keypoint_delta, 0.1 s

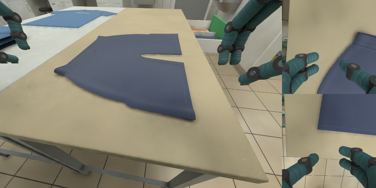R 168 101 166, 0 100 10, -1 -10 100, 34, tips 0 -26 146, 12 25 147, -12 25 147. L -272 101 232, 1 100 10, 0 -10 100, 34, tips 0 26 146, 12 -25 147, -12 -25 147. Base. Head 0 46. Camera 435, 0 72 70, 100 0 0

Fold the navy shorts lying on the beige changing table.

R499500501501501495501500504t500500500i500501500m500500500 L499501501501499504501500495t500500500i500500500m500500500 B508501501
